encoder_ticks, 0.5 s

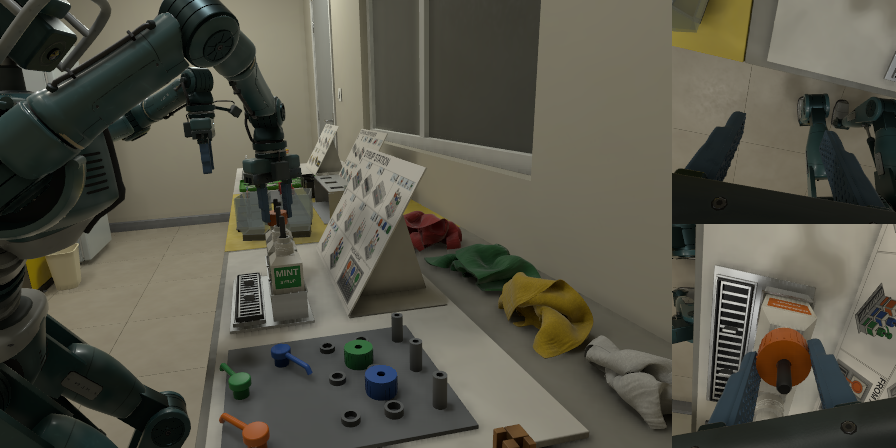R joints 125 1 -126 87 -49 63 139, 448 22 171, 1 0 -100, 96 26 1, 41. L joints 104 70 -79 124 -73 107 -134, 344 286 252, 1 0 -100, -18 -98 0, 65. Torso joints 319. Base. Camera 241 -903 392, 33 91 -26, 93 -36 -5
3466,2059,612,3036,1488,2767,3631,41,3229,2847,1147,3454,1222,3261,526,65,319,0,0,2048

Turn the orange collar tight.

3441,2073,640,3036,1452,2792,3475,56,3229,2846,1147,3454,1222,3261,527,65,319,0,0,2048
